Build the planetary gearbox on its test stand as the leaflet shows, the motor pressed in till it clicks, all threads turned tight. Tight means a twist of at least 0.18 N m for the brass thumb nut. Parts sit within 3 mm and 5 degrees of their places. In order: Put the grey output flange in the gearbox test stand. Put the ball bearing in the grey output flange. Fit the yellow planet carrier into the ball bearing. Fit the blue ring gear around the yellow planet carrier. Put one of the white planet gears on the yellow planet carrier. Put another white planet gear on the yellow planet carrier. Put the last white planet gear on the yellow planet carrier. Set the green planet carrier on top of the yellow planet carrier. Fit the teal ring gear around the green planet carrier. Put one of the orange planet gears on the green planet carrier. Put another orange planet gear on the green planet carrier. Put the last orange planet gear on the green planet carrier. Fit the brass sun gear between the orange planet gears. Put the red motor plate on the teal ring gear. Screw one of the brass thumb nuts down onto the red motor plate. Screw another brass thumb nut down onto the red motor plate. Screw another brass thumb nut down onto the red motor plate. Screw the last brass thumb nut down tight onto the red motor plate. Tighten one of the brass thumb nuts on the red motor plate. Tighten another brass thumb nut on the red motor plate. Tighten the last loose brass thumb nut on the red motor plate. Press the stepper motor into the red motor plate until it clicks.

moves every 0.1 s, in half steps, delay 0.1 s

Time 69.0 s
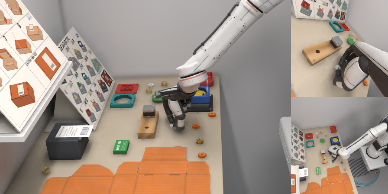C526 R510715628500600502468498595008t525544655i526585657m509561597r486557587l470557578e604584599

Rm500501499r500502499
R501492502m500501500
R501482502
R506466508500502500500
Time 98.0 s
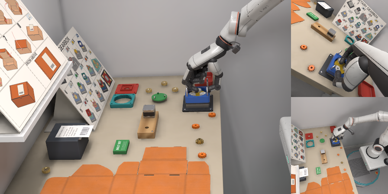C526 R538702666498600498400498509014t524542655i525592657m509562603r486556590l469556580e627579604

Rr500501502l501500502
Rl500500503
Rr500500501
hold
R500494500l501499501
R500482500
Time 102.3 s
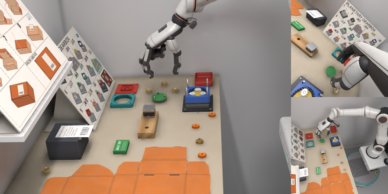C526 R501684681501600500400501495073t522519677i534615678m509613678r486557594l470555584e607586622

R477548510m500501500r500500501l500500501
R488556504
R498548501501500502500
R502534499t500499500
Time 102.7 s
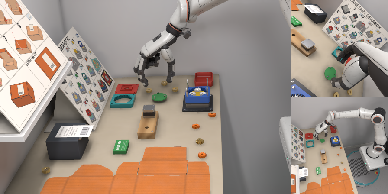C526 R496695683500600499400500494071t522521677i534613678m509613678r486557594l469555585e600590627

R503516498
R503504498
hold
hold
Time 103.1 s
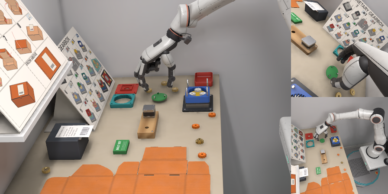C526 R496698683500600500400500494071t522520677i534613678m509613678r486557594l469555585e599591628

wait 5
R503506500
R503516500
R503528498
R502532499
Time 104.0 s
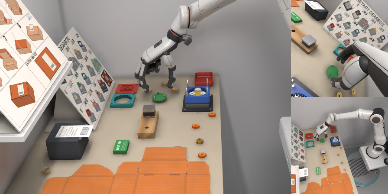C526 R496700683500600500400500494071t522520677i534613678m509613678r486557594l469555585e599591629

R502534499
R502530499
R502520499
R502512499
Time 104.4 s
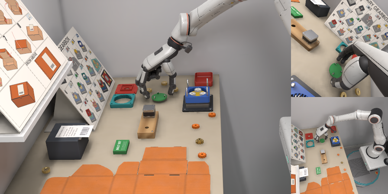C526 R496708683500600500400500494071t522520677i534613678m509613678r486557594l469555585e596593631

hold
hold
hold
Rt500505500i500495500m500495500
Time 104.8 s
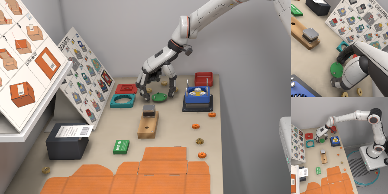C526 R496709683500600500400500494071t522520677i534613678m509613678r486557594l469555585e596593631

hold
Ri500495500m500495500
Rt500504500i500495500m500495500
Rt500504500i500495500m500495500
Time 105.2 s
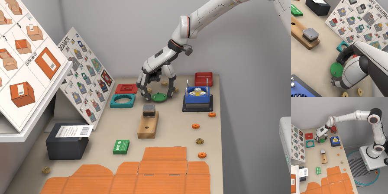C526 R496709683500600500400500494062t522525677i534608678m509608678r486557594l469555585e596593631

Ri500495500m500495500
Rt500499500i500495500m500500501
Rt500502500i500499500m500499500
Rt500508499i499498499m500497499r500500498l501500498
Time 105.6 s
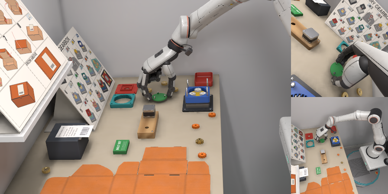C526 R496709683500600500400500494057t522525677i534603678m509604678r486557594l469555585e596593631

Rt501514498i499496499m500494498r500500496l501501496
Rt501515498i499494499m500494498r500500496
Ri499492499m500493498r500500496l501501496
Rt501514498r500500496l501501496
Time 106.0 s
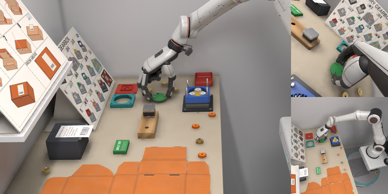C526 R496709683500600500400500494053t522528677i534603678m509603678r486557590l470556581e596593631

Rr500500496
Rr500501496l500501497
R502494499r500501496l500501497
R502482499
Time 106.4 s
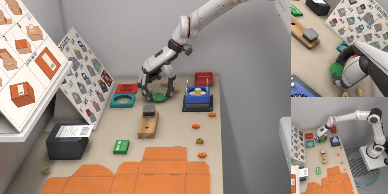C526 R496709683500600500400500494053t522528677i533602678m509603678r486557585l470558577e596593631

R502462499r499501496l500501497
R503444500
R510430497500502500500
R526424491500506500500t500512498i500493499m500493499r500502498l500501499
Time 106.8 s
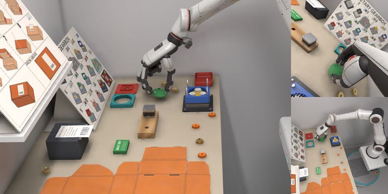C526 R496700683500600500400500494038t522538675i533597677m509598676r486558581l469559573e598591629

R546426481500510500500t500506499i500495500m500495500
R569436472499514498500t499494502i501502501m500502502r500498513l501496512
R553464480499510498500t499496502i501499501m500499502
R521488491499504498500t499498502i501498501m500498501
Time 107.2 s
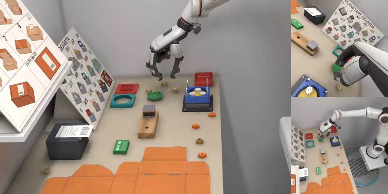C526 R507686679499600500400499502033t522541675i533594678m509596677r486557587l470556579e610584619

Rm500495500
Rt500504500i500495500m500495500
Rt500505500i500494500m500495500
R502498499500500500500i500494500m500495500
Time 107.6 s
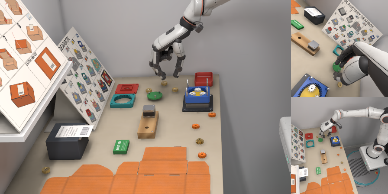C526 R508686679500600500400500503026t521542677i534589678m509590678r486557593l470555585e612583617

Rt500504500i500494500m500495500
Rt500504500i500494500m500495500
Rt500504500i500494500m500495500
Rt500504500i500494500m500495500
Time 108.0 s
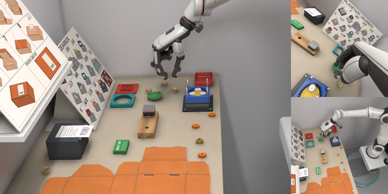C526 R508686679500600500400500503014t522548677i534582678m509584678r486557593l470555585e612583617

Rt500504500i500494500m500495500
Rt500504500i500494500m500495500
Rt499504500m500495500
R500498500t499498500i500508500m500505500
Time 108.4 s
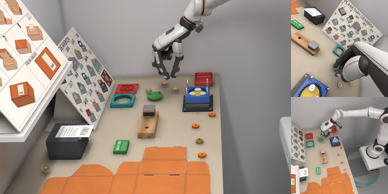C526 R508686679500600500400500503002t522553677i534574679m509578678r486557593l470555585e612583617

R495498504500504500500t500491500i500516501m500512500
R486500508500510500500t500486500i500519500m500517500
R469506516501516502500t500483500i499517499m500517500
R457514523501522502500t500482500i500517499m500517500
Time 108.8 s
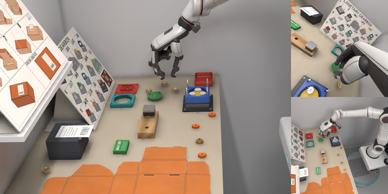C526 R506686680500600499400500508026t521543677i534591679m509591678r486557593l470555585e611584618

R452524526500526500500t500482500i500518500m500517500
R452534526502526499500t500485500i500515500m500514500
R459538521503520500500t500491500
R471536515502514503500
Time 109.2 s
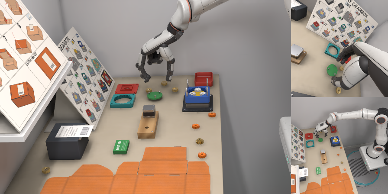C526 R495693686501600499404502526068t521522677i534611678m509611678r486557593l470555585e603587622

R486528508502510503500
R495518504
R500508500
hold
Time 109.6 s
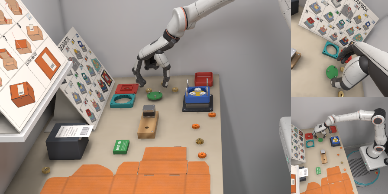C526 R492698688500600499405500532072t521520677i534613678m509613678r486557593l470555585e599590625

hold
R502498499
R502506499
R502516499
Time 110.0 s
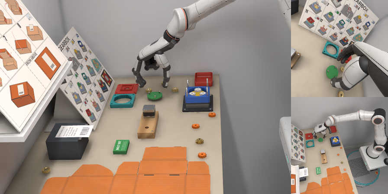C526 R492698688500600500405500532072t521520677i534613678m509613678r486557593l470555585e599590625

R502526499
R502532499
R502534499
R502530499
